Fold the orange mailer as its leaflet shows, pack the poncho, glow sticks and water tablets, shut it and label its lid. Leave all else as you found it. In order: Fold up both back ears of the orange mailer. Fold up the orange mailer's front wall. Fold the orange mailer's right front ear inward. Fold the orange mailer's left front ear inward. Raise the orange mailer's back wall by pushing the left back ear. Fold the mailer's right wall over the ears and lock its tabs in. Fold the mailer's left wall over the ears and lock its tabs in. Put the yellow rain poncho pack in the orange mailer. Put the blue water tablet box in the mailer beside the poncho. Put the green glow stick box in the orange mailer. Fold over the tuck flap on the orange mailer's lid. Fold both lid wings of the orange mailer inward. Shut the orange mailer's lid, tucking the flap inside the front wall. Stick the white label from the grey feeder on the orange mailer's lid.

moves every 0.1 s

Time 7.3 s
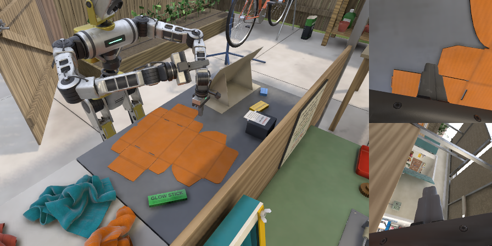C540 R526605459597491524479418553000e402620441 L525706512500600500446500416000e518627580

R508528436536524512500
R503535437536525512500
R496542439535526512500
R491548443535526512500
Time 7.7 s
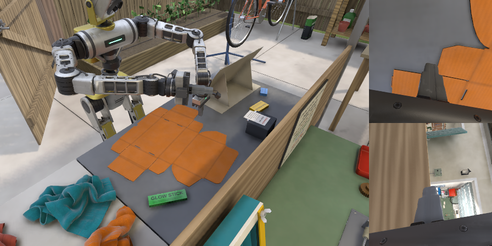C540 R528618434599503489504401511000e401611440 L525705512500600500447500416000e518627580

R485553449535526511500
R479556456534526512500
R473559462533526512500
R468560469533527512500
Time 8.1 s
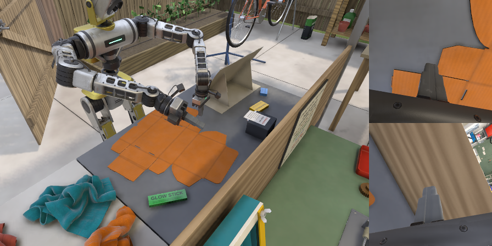C540 R518645411583536459512414450000e404605442 L526705512500600500447500416000e518627580

R464563478533527513500
R461561486532527513500
R457560495531527514500
R454557502530527514500
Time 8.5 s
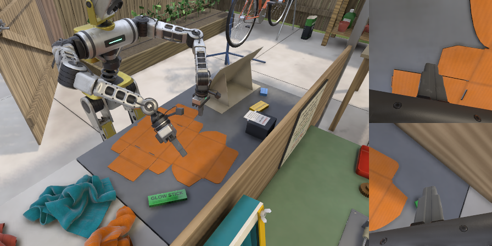C540 R501671404555571456497450414000e405608442 L525705512500600500447500416000e518627580

R452553509530527515500
R451548515529527516500
R452541522526528515500e498511499 Le500499500
R454534526522529514500e497507498
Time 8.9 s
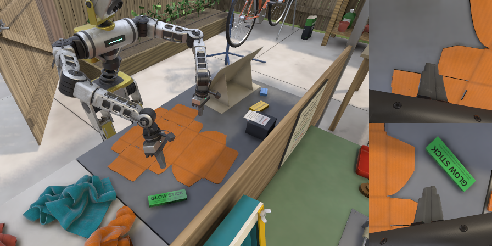C540 R480693410521595477465485408000e403615441 L525706512500600500447500416000e518627580

R461525524518525511500e495508497
R471516519514518508500e495505497
R484507511507510505500e496501499
R495503504502503502500
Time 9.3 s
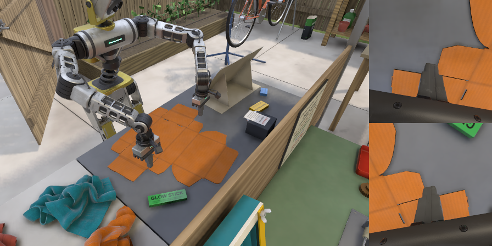C540 R467700418505600493441497419000e401617440 L525705512500600500447500416000e518627579

hold
hold
R500512500502498501500 L500514499
R500524500503496503500 L500527499
